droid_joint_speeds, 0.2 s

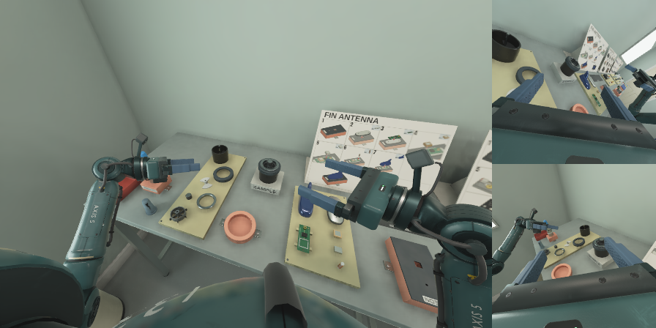R joints 5 22 2 144 -115 69 -17, 391 -103 265, 58 79 -19, 80 -59 1, 110. L joints 8 26 17 107 -87 77 -25, 477 244 181, 51 -83 -21, -69 -55 47, 110. Torso joints 442. Base. Camera 113 14 519, 75 12 -65, 16 -99 0

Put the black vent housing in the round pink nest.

[0.00, 0.00, 0.00, 0.00, 0.00, 0.00, 0.00, 0.00, 0.71, 0.01, -0.88, -0.51, -0.50, -0.05, 0.48, 0.00, 0.000, 0.000, 0.000, 0.00]
